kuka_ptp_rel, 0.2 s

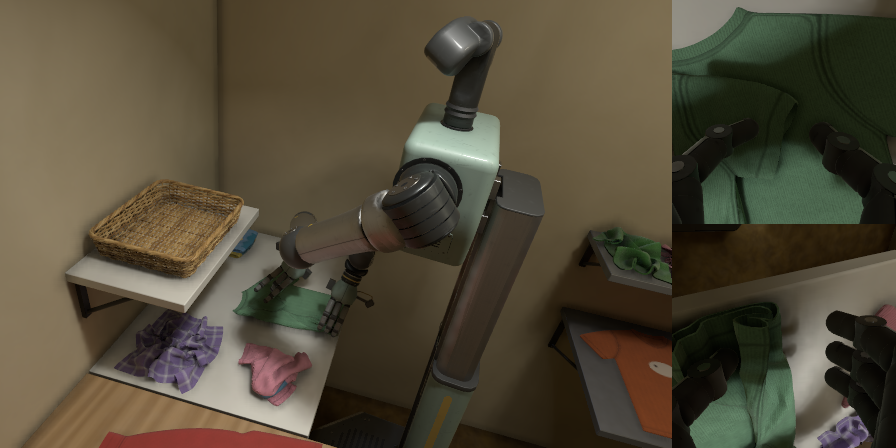R joints -16 33 -40 112 -30 -44 -16, 256 -40 837, 17 46 -87, -13 89 44, 63, tips 0 -43 144, 23 38 147, 0 38 146, -23 38 146. L joints 47 -11 -96 58 -58 -62 -141, 459 -120 847, 43 11 -90, -24 -94 -24, 36, tips 0 28 145, 23 -103 129, 0 -26 146, -23 -101 131. Torso joints 934. Base. Camera 49 944 1833, 20 -82 -53, -94 -31 13

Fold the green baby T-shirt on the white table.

R: PTP_REL {A1 1.46, A2 -2.00, A3 -1.29, A4 1.02, A5 -0.98, A6 -8.28, A7 1.35}
R: GRIP(71.4)
L: PTP_REL {A1 0.16, A2 2.20, A3 1.74, A4 4.21, A5 -0.87, A6 -0.33, A7 1.36}
L: GRIP(35.9)
